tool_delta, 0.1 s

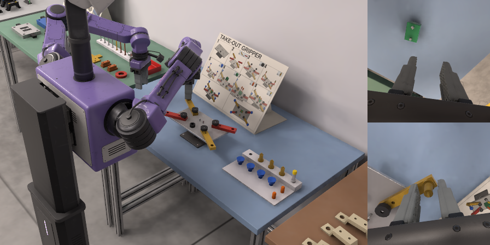R 32 982 1668, 0 100 0, 8 0 100, 31. L -169 967 1727, 0 100 0, -41 0 -91, 40. Base. Camera 1938, 1 56 83, 100 -1 0

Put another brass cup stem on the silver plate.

R491490470 L500500500 B500500500
